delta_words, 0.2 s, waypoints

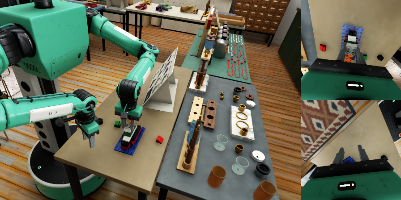R -209 642 558, -1 100 -1, -67 0 74, 45. L -52 637 648, -1 100 0, -96 -1 29, 30. Base. Camera 1475, 5 59 81, 100 -8 0

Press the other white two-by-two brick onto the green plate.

R right 0 L left 1 down 2 away 1 cw 1 close 30 B500500500
